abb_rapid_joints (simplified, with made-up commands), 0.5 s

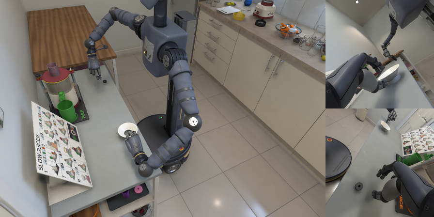R joints 75 78 -100 113 112 -47 -64, 393 -280 821, 0 0 -100, 14 99 0, 42, tips 15 18 125, 23 75 126, 7 76 125, -10 40 66, -21 39 60. L joints 6 57 -22 66 150 -99 -115, 364 340 803, 0 -81 -59, 0 59 -81, 30, tips 15 -24 124, 23 -69 126, 6 -69 125, -10 -40 66, -21 -39 60. Torso joints 656. Base. Camera 560 1033 1718, -34 -63 -69, -90 44 4
T_ROB_R: MoveAbsJ [75.4,78.3,-99.9,113.0,112.4,-46.9,-64.4], v10, fine, tool0;
T_ROB_R: g_MoveTo 41.9;
T_ROB_R: Set_thumb [15.0,18.4,124.6];
T_ROB_R: Set_index [23.4,75.0,125.7];
T_ROB_R: Set_middle [6.5,75.7,125.2];
T_ROB_R: Set_ring [-10.1,40.0,66.1];
T_ROB_R: Set_little [-21.1,38.7,59.8];
T_ROB_L: MoveAbsJ [5.6,56.7,-22.0,66.5,150.0,-98.5,-115.0], v10, fine, tool0;
T_ROB_L: g_MoveTo 30.2;
T_ROB_L: Set_thumb [15.1,-24.0,124.4];
T_ROB_L: Set_index [23.5,-69.2,125.6];
T_ROB_L: Set_middle [6.1,-69.2,125.2];
T_ROB_L: Set_ring [-9.7,-40.4,65.8];
T_ROB_L: Set_little [-21.4,-39.2,59.5];
Set_torso [656.3];
Set_base [0.0,0.0,0.0];

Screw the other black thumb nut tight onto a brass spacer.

T_ROB_R: MoveAbsJ [71.2,80.6,-100.7,113.6,114.9,-48.5,-76.8], v100, fine, tool0;
T_ROB_R: g_MoveTo 42.1;
T_ROB_R: Set_thumb [15.1,17.9,124.6];
T_ROB_R: Set_middle [6.8,76.1,125.3];
T_ROB_R: Set_ring [-10.3,40.2,65.6];
T_ROB_R: Set_little [-21.1,39.2,59.4];
T_ROB_L: g_MoveTo 29.8;
T_ROB_L: Set_thumb [15.1,-24.1,123.9];
T_ROB_L: Set_middle [5.9,-69.6,125.4];
T_ROB_L: Set_ring [-9.7,-40.5,65.9];
T_ROB_L: Set_little [-21.1,-38.9,60.3];
